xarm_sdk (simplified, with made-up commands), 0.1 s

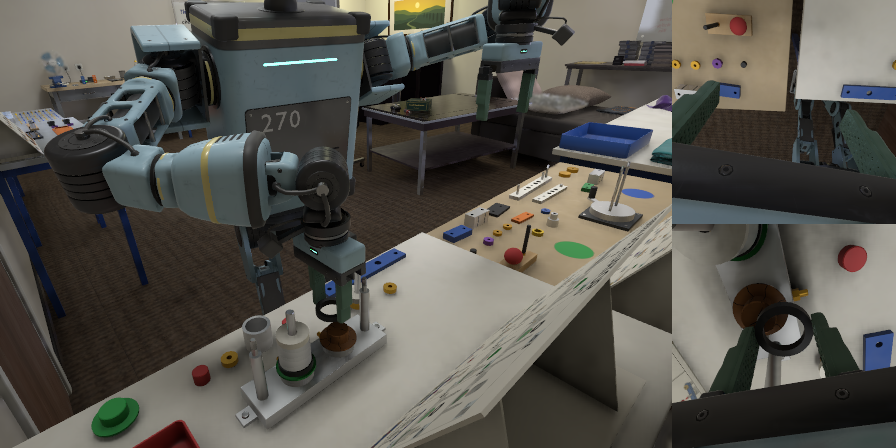R 477 -156 84, 0 0 -100, -98 -17 0, 49. L 395 299 313, 0 0 -100, 0 -100 0, 110. Base. Camera 900 -379 462, -78 44 -45, 51 86 -4
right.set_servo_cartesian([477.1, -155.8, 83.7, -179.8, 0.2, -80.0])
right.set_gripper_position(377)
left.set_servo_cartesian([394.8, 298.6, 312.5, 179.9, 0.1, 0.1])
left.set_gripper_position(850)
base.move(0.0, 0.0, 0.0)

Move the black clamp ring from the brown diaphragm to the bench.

right.set_servo_cartesian([437.1, -151.6, 75.2, -180.0, 0.2, -80.1])
right.set_gripper_position(299)
left.set_servo_cartesian([394.6, 298.2, 313.0, 179.9, 0.1, 0.1])
base.move(-0.1, -0.2, 0.0)
